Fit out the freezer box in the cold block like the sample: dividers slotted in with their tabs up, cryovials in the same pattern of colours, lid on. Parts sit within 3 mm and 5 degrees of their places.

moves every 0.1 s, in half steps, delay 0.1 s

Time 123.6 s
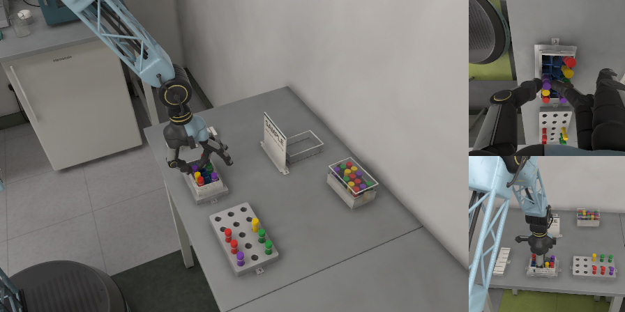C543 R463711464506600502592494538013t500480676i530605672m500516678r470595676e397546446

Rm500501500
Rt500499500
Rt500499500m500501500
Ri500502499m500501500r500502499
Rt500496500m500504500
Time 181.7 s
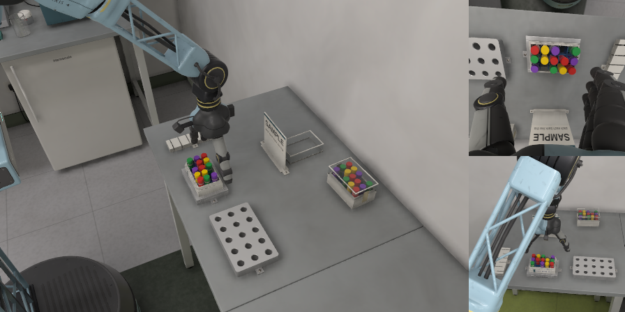C543 R479702466499600502462497592152t500407676i530591678m500590678r470591678e410552421

R500476500t500501500i500499500m500499500
R506456503t500505500i500496500m500496500r500496500
R530440514t500508500i500493500m500493500r500492500
R558442527t500510500i500491500m500491500r500490500
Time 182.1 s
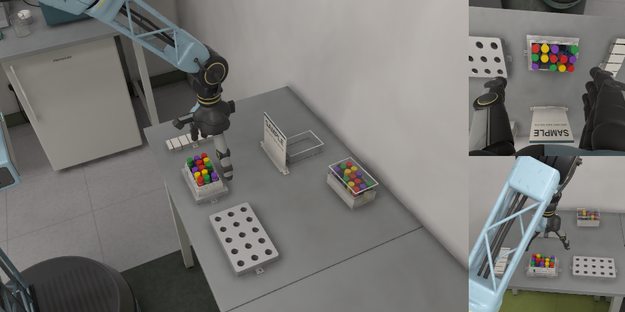C543 R479698466499600502462497592152t500409676i530589678m500589678r470589679e407550421

R584464539500498500500t500510500i500490500m500490500r500490500
R595488546t500509499i500489499m500490499r500490499
R599502549t500507499i500490499m500490499r500490499
R603502549498498500500t500506500i500490500m500490500r500490500
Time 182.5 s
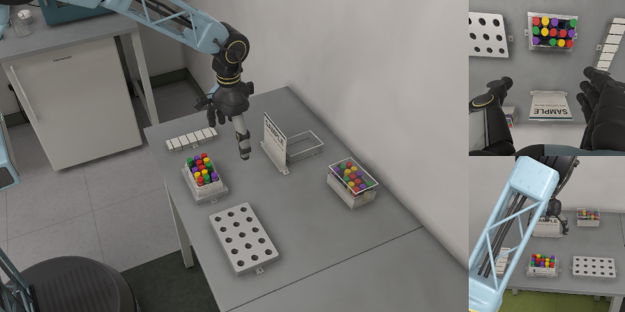C543 R494690473499600503461497592131t500421676i530576679m500576679r470576679e413555425

R601502547t500506500i500490500m500490500r500490500
R601502547500498498500t500507500i500489500m500489500r500489500
R601502547t500508500i500489500m500489500r500489500
R599502548499498496500t500509500i500495500m500495500r500496500
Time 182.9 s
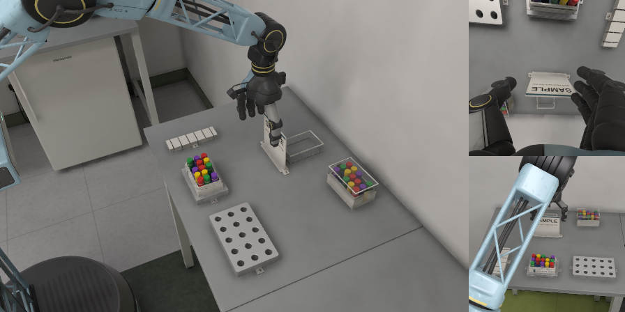C543 R516690483498600502460497591111t500429676i530563678m500563678r470563678e426570433

R593502546t500509500i500496500m500496500r500496500
R588502543t500509500
R580508538t500499500i500497500m500497500
R569522533500498498500t500502500i500496500m500496500r500496500
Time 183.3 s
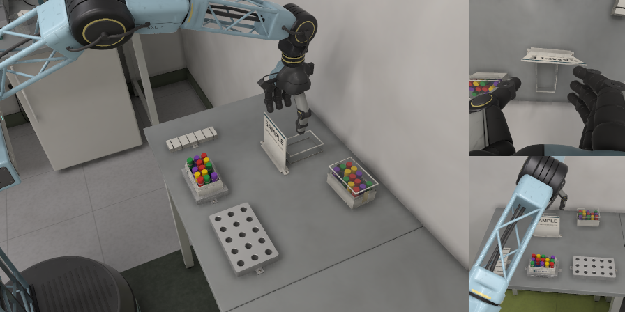C543 R535690492498600502459497591096t500438676i530557678m500557678r470557678e436588445

R558534527i500499500m500499500r500499500
R539550517t500501500
R519564510t500505500i500499500m500499500r500499500
R507572505t500504500i500501500m500501500r500501500
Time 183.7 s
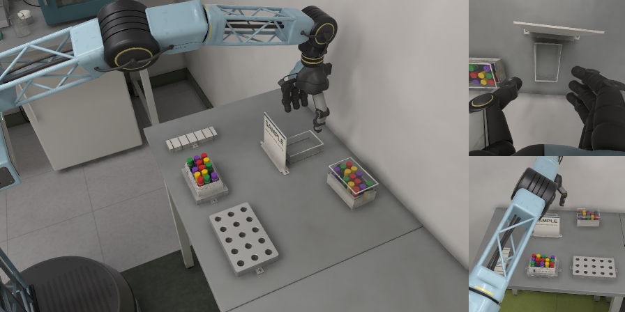C543 R548696498498600502458497591092t500439676i530554678m500554678r470554678e443607456

R502572502t500503500
R500564500e507530493
R500548498
R500526498
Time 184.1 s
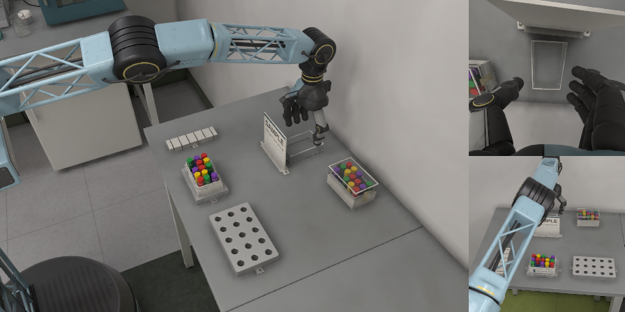C543 R548711499499600502458498591090t500442676i530555678m500555678r470555678e444616457

hold
hold
hold
R503504506
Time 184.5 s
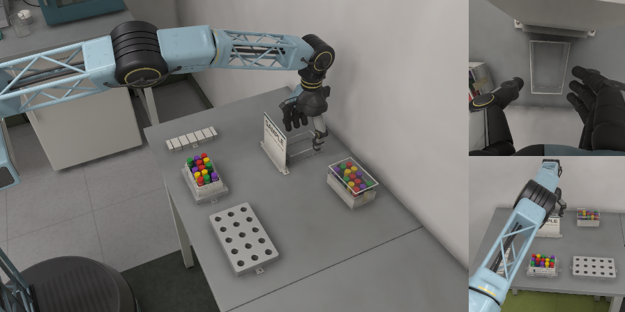C543 R548714499499600502458498591090t500442676i530555678m500555678r470555678e445618456

R506510511
R505524509
R502538502
R500542498
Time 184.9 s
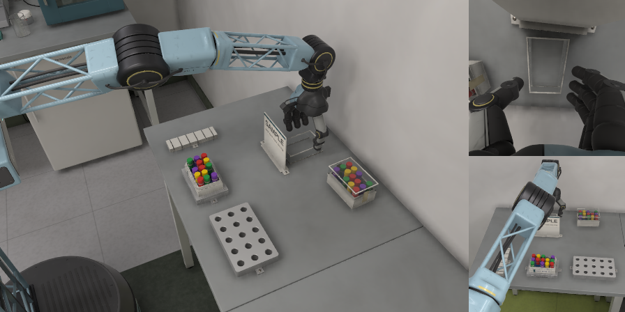C543 R549717500499600502458498591090t500442676i530555678m500555678r470555678e445623458

R500534500
R500520502
hold
hold
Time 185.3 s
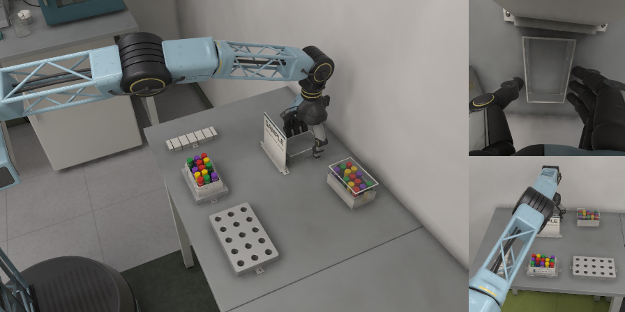C543 R549724500499600502458498591090t500442676i530555678m500555678r470555678e446626459

R498500500t500501500i500498500m500498500r500498500
Rt500504500i500495500m500495500r500495500
hold
Rt500504500i500495500m500495500r500495500
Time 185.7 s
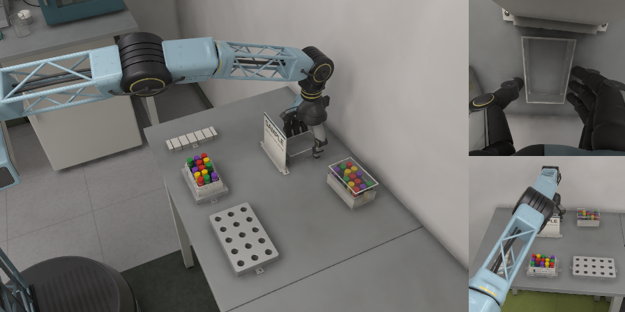C543 R549724500499600502458498591086t500443676i530552678m500552678r470552678e446625459

Rt500504500i500495500m500495500r500495500
Rt500504500i500495500m500495500r500495500
Rt500505500i500495500m500495500r500495500
Rt500505500i500495500m500495500r500495500
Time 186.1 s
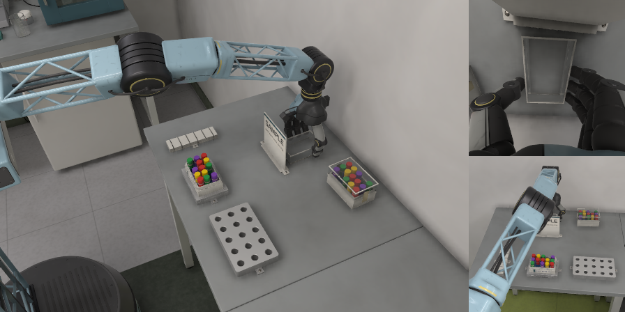C543 R549724500499600502458498591077t500447676i530547678m500548678r470548678e446625459

Rt500499500i500499500m500499500r500495500
Rt500506500i500497500m500497500r500497500
Rt500514498i500494499m500494499r500495499
Rt500521497i500491499m500491499r500492499
R500496500t500519497
R500486500t500519497i500489499m500490499r500490499
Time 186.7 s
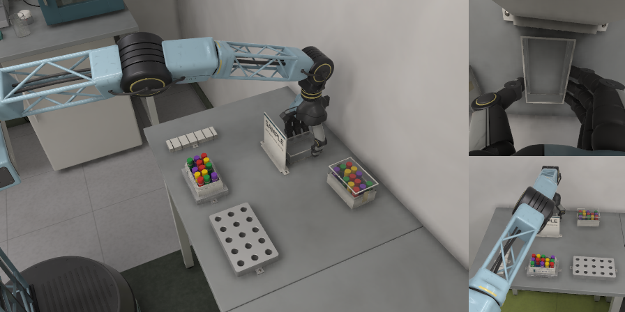C543 R549724500499600502458498591072t500450676i530545678m500545678r470545678e446625459

R500472500
R500448500
R500424500
R500402500
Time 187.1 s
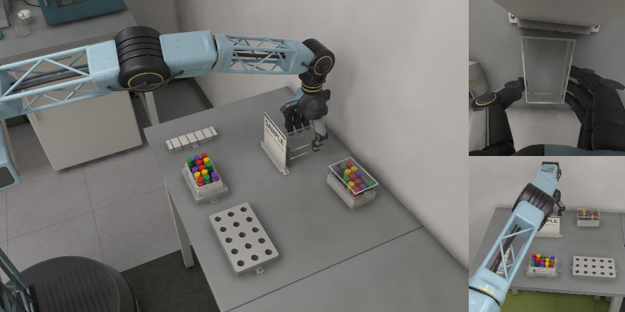C543 R549716500499600502458498591072t500450676i530545678m500545678r470545678e445622458

R498392498
R498388498498502500500
R491394495498506500500
R472418486500518500500
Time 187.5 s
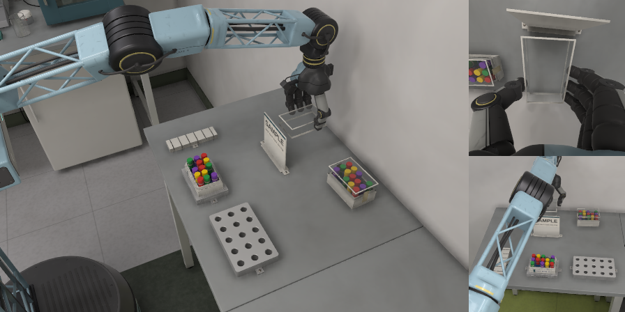C543 R549694500500600502459499591072t500450676i530545678m500545678r470545678e443610458

R452444474500528502500e471404447
R439468468500534502500
R435488468500536502500
R433498468500538502500
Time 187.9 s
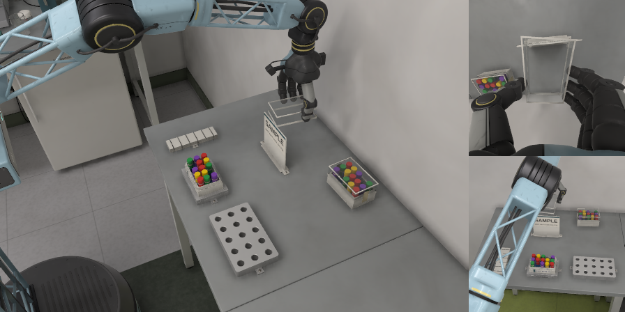C543 R539684495500600501478499598072t500450676i530545678m500545678r470545678e437591449

R433498466502538502500
R433500464502538502500
R433500466500538502500
R435504466500538502500
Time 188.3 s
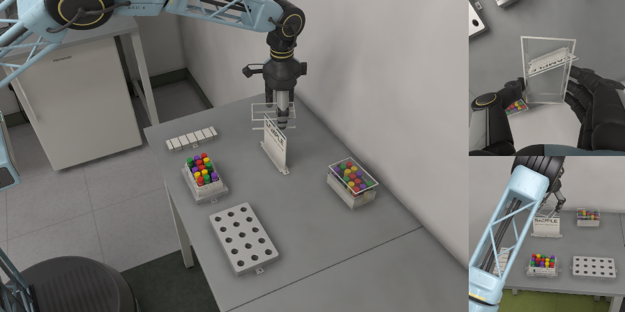C543 R525684488501600502506498600072t500450676i530545678m500545678r470545678e429574442

R435508466500538502500
R433514466500538502500
R433516466500538502500
R433520468500538502500e466460488
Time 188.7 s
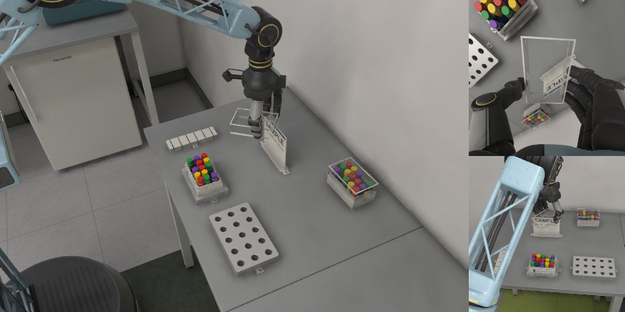C543 R511686481501600502534498594072t500450676i530545678m500545678r470545678e420561439

R435522466500538502500
R435524466500538502500
R435522468500538500500
R433522468500538500500
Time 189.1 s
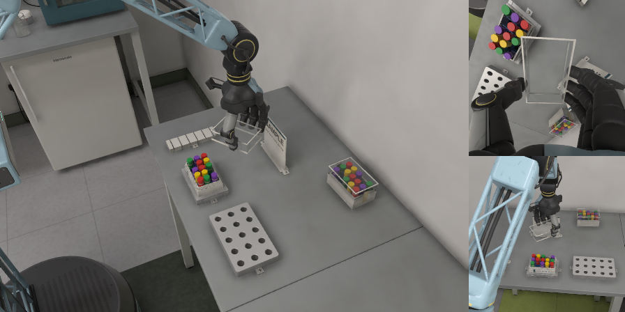C543 R497691474501600502559498581072t500450676i530545678m500545678r470545678e413553437

R433522466500538502500
R435522466498538502500
R435524466498538502500
R435524468500536502500
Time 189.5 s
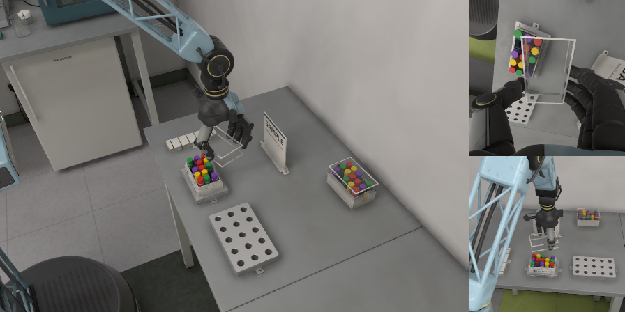C543 R484696467502600501579498561072t500450676i530545678m500545678r470545678e406547438

R435528466500536502500
R448528473500530500500
R463530483500520500500
R483520492500510500500
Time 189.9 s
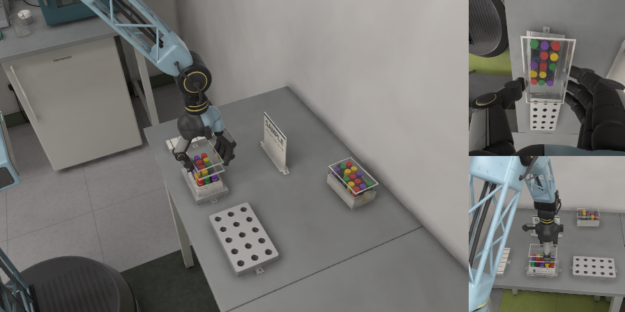C543 R472702461502600501591497541072t500450676i530545678m500545678r470545678e402543440

hold
hold
R498498502
hold
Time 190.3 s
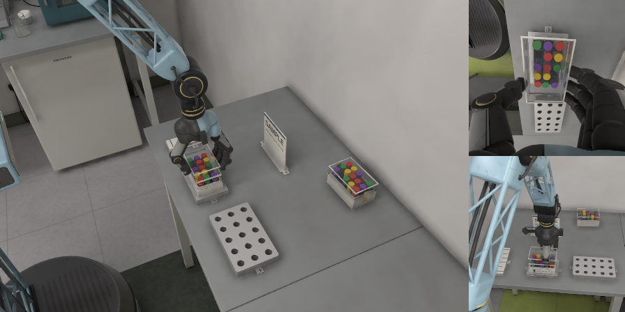C543 R470704460502600501592498538072t500450676i530545678m500545678r470545678e402543440

R502508502501500504500
R506518501501500506500
R508526501503500506500
R504524501503500504500
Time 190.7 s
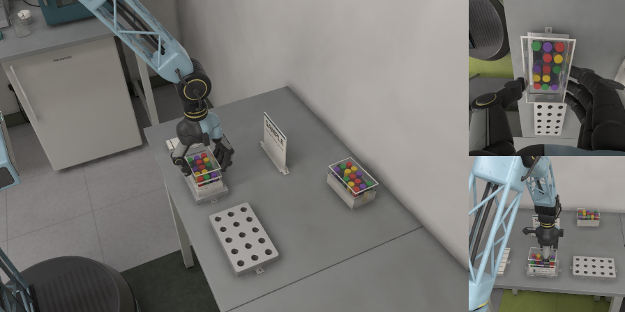C543 R471707460499600501592500538072t500450676i530545678m500545678r470545678e404545440

R502518500
R502516502500500502500
R500510502
R494504503
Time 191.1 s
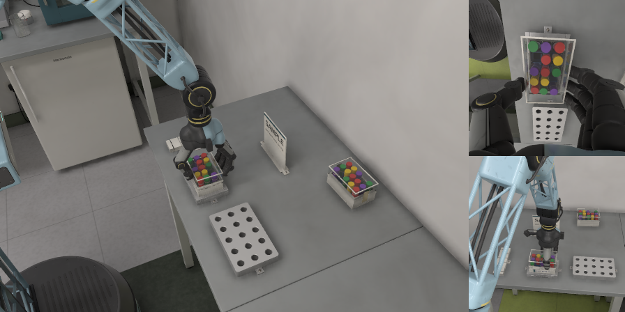C543 R472711461497600502592502538072t500450676i530545678m500545678r470545678e408548439

R492502501499500496500
R494506501499500492500
R496508501499500492500
R498508500499500494500
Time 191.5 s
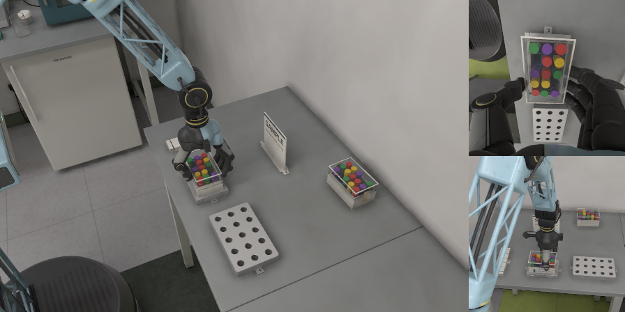C543 R471712461501600502592498538072t500450676i530545678m500545678r470545678e408548441

R500510500
R500510498
hold
hold
R500506500t500511499i500493499m500494499r500494499
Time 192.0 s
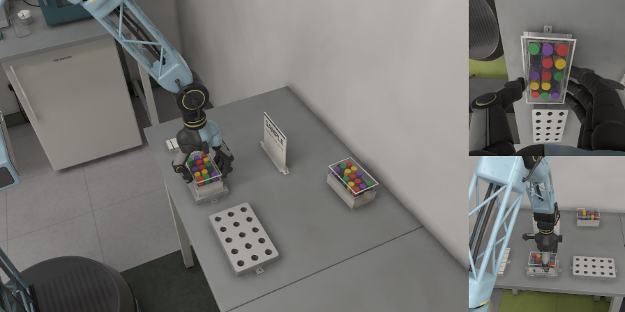C543 R471713461503600501592497538072t500450676i530545678m500545678r470545678e408548442

Rt500502500i500499500m500499500r500499500
Rt500499500i500501500m500501500r500501500
hold
Rt500499500i500501500m500501500r500501500
Ri500501500m500501500r500501500
Rt500496500i500504500m500504500r500504500
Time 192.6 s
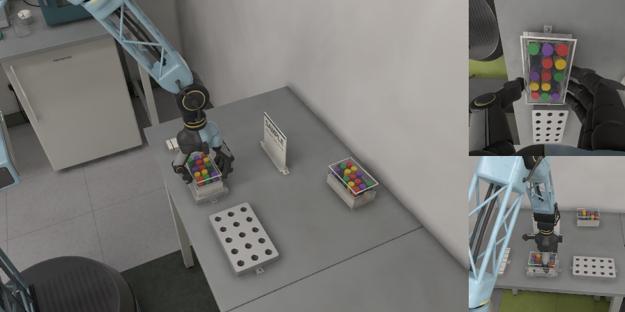C543 R471714461503600501592497538076t500448676i530547678m500547678r470547678e408549442

Rt500492500i500509500m500509500r500509500
Rt500491500i500510500m500510500r500510500
Rt500495500
hold
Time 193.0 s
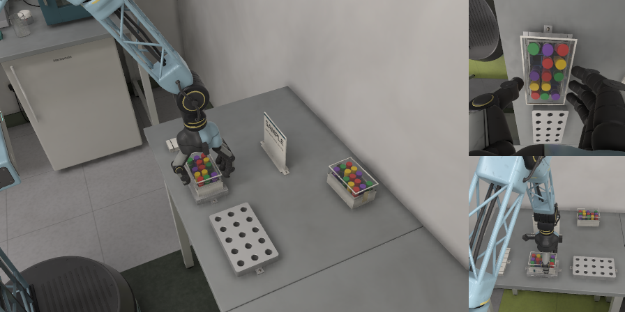C543 R471714461503600501592497538091t500441676i530555678m500555678r470555678e408549442

hold
R500492500
R500476500
R500454500
R500430500e458464485
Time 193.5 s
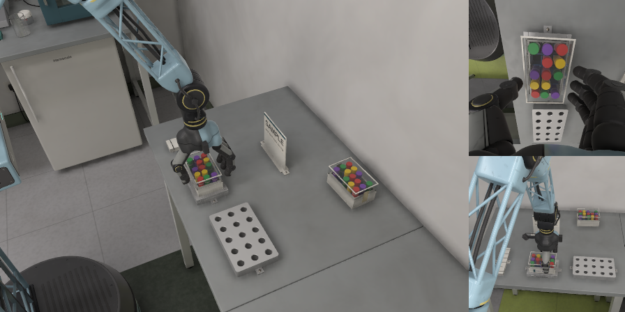C543 R471712461503600501592497538094t500440676i530557678m500557678r470557678e407547442

R500416500
R500410498
R500418500
R502438502
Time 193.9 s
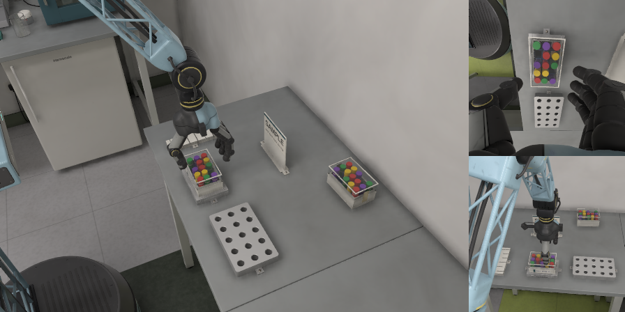C543 R470696461503600501592497538094t500440676i530557678m500557678r470557678e397539439

R502460500
hold
hold
R500500500
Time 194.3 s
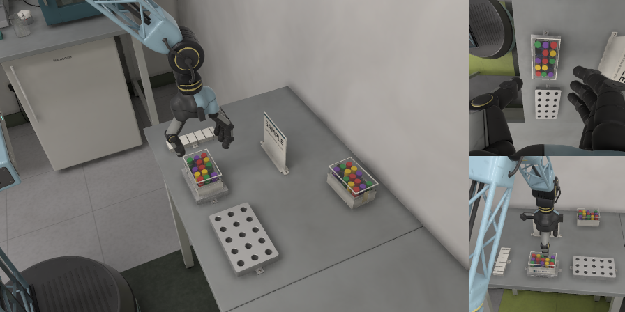C543 R471686461503600501592497538094t500440676i530557678m500557678r470557678e391535439

hold
hold
hold
hold
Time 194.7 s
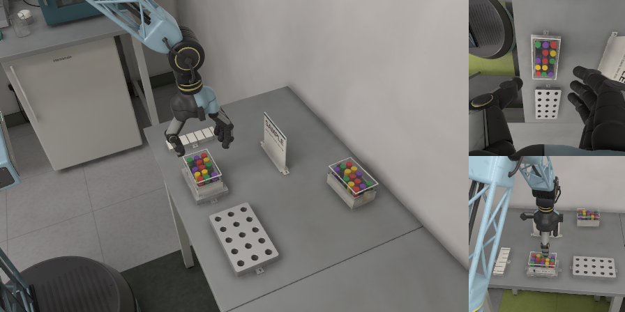C543 R471686461503600501592497538094t500440676i530557678m500557678r470557678e391535439

hold
hold
hold
hold
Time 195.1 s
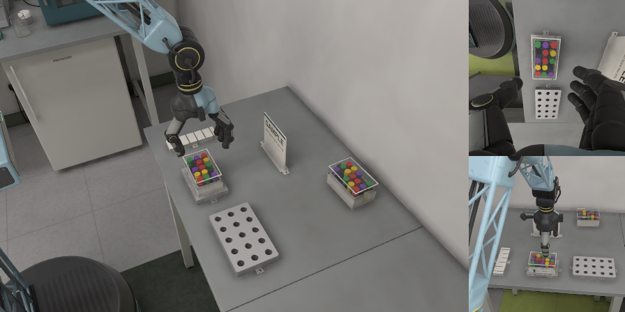C543 R471686461503600501592497538094t500440676i530557678m500557678r470557678e391535439

hold
hold
hold
hold
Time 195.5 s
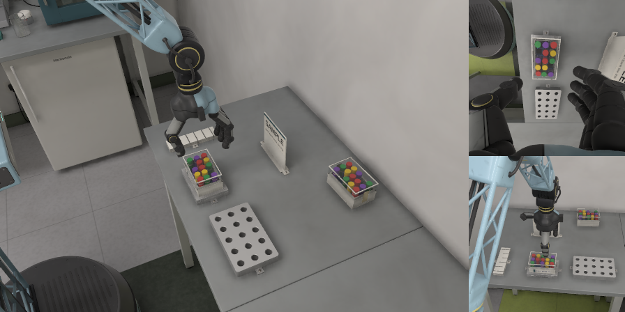C543 R471686461503600501592497538094t500440676i530557678m500557678r470557678e391535439

done
